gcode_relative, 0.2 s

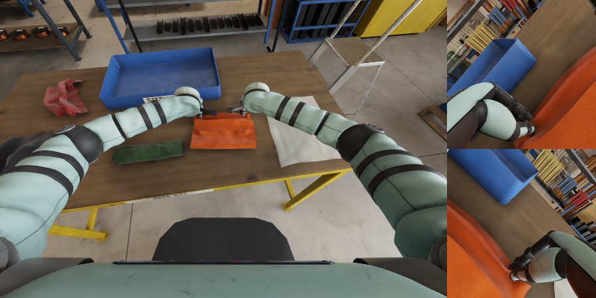R 600 -83 15, 2 2 -100, 100 2 2, 0, tips 11 36 105, 19 42 106, 1 42 105. L 592 96 14, 5 -3 -100, -100 -3 -5, 0, tips 13 -32 105, 18 -42 105, 3 -40 105. Base. Head 0 55. Camera 101 0 555, 51 0 -86, 0 -100 0

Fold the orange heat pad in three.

T1 G91 G1 X-3.7 Y0.3 Z5.6 A0.5 B-1.2 C0.2 S0.0
T2 G91 G1 X-3.8 Y-0.1 Z6.6 A-0.1 B-0.8 C-0.2 S0.0
